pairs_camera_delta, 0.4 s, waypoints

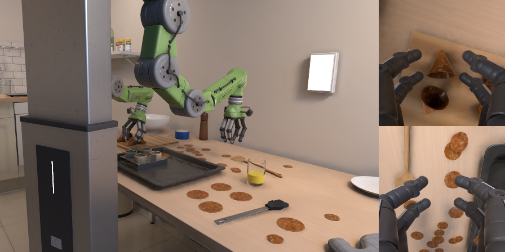R 186 55 1224, -4 98 17, -75 8 -65, 36, tips 19 -26 147, 18 25 147, -18 26 147, -18 -26 147. L -303 63 1493, -27 94 -22, -84 -12 52, 55, tips 18 35 146, 18 -36 147, -18 -36 147, -18 35 147. Base. Camera 372, 3 -99 -17

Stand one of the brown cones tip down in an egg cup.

R: position x=+0 y=+0 z=+0 grip=+1 thumb thumb_x=+0 thumb_y=+0 thumb_z=+0 index index_x=+0 index_y=+0 index_z=+0 middle middle_x=+0 middle_y=+0 middle_z=+0 ring ring_x=+0 ring_y=+1 ring_z=-1 | L: position x=-1 y=+9 z=-1 rotation rx=+0.3 ry=+0.0 rz=-0.1 grip=-12 thumb thumb_x=+0 thumb_y=-7 thumb_z=+0 index index_x=+0 index_y=+8 index_z=-1 middle middle_x=+0 middle_y=+8 middle_z=-1 ring ring_x=+0 ring_y=-8 ring_z=-1 | base forward=+0 left=+0 turn_left=+0.0
